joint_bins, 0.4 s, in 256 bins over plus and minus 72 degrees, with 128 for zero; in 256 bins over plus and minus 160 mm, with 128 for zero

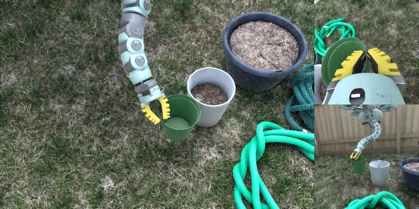R joints 54 -8 -14 24 31 -13 115, 559 -121 224, 80 -24 -55, -39 -91 -16, 1. Torso joints 102. Camera 880 -501 1108, -35 39 -85, 74 67 0

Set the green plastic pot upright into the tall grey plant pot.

104 127 114 141 97 112 139 1 127
